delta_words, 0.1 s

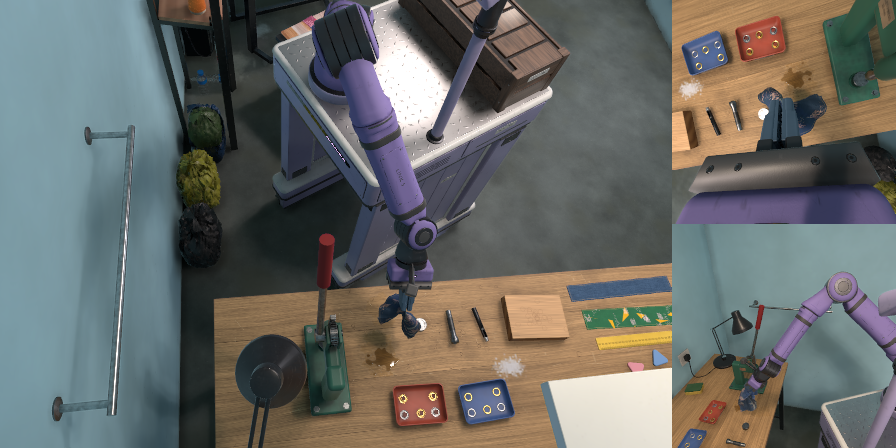R 271 1138 371, 2 78 -63, -100 0 -3, 2. Camera 2144, 9 89 44, 100 -10 0

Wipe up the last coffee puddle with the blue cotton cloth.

R left 22 up 1 away 50 tipnear 2 cw 1 open 3
